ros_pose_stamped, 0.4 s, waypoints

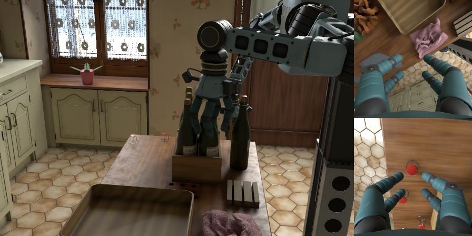R 275 -345 72, 0 0 -100, -13 99 0, 32, tips 19 -25 131, 19 24 131, -19 25 131, -19 -24 131. L 307 439 393, 0 0 -100, -52 -85 0, 38, tips 19 27 131, 19 -27 131, -19 -27 131, -19 26 131. Base. Camera 245 1291 724, 16 -93 -34, -98 -17 1
right_pose: {position: {x: 0.2747, y: -0.3449, z: 0.0725}, orientation: {x: 0.063, y: -0.998, z: -0.001, w: 0.002}}
right_gripper: {position: 0.0324}
right_thumb: {thumb_x: 0.0188, thumb_y: -0.0246, thumb_z: 0.1311}
right_index: {index_x: 0.0186, index_y: 0.0240, index_z: 0.1310}
right_middle: {middle_x: -0.0186, middle_y: 0.0247, middle_z: 0.1310}
right_ring: {ring_x: -0.0186, ring_y: -0.0239, ring_z: 0.1308}
left_pose: {position: {x: 0.3071, y: 0.4386, z: 0.3933}, orientation: {x: 0.962, y: -0.272, z: 0.000, w: 0.001}}
left_gripper: {position: 0.0377}
left_thumb: {thumb_x: 0.0187, thumb_y: 0.0267, thumb_z: 0.1314}
left_index: {index_x: 0.0186, index_y: -0.0273, index_z: 0.1308}
left_middle: {middle_x: -0.0186, middle_y: -0.0266, middle_z: 0.1308}
left_ring: {ring_x: -0.0186, ring_y: 0.0263, ring_z: 0.1307}
base: {forward: 0.0000, left: 0.0000, turn_left: 0.000}

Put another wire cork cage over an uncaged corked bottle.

right_pose: {position: {x: 0.2730, y: -0.3547, z: 0.0631}, orientation: {x: -0.164, y: -0.987, z: 0.000, w: 0.000}}
right_gripper: {position: 0.0329}
right_thumb: {thumb_x: 0.0189, thumb_y: -0.0254, thumb_z: 0.1312}
right_index: {index_x: 0.0186, index_y: 0.0242, index_z: 0.1310}
right_middle: {middle_x: -0.0186, middle_y: 0.0253, middle_z: 0.1306}
right_ring: {ring_x: -0.0186, ring_y: -0.0242, ring_z: 0.1309}
left_pose: {position: {x: 0.3072, y: 0.4385, z: 0.3932}, orientation: {x: 0.962, y: -0.273, z: 0.000, w: 0.001}}
left_gripper: {position: 0.0382}
left_thumb: {thumb_x: 0.0187, thumb_y: 0.0266, thumb_z: 0.1314}
left_index: {index_x: 0.0186, index_y: -0.0280, index_z: 0.1307}
left_middle: {middle_x: -0.0186, middle_y: -0.0265, middle_z: 0.1308}
left_ring: {ring_x: -0.0186, ring_y: 0.0260, ring_z: 0.1307}
